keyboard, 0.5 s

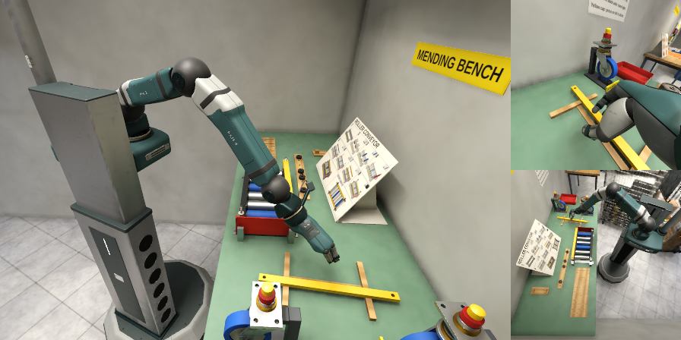R 216 557 489, 47 86 21, 40 0 -92, 17, tips 15 24 124, 15 69 126, 7 44 75. Base. Camera 654, 1 52 86, 100 -2 0

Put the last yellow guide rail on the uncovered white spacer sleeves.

B 157 -19 -14.4
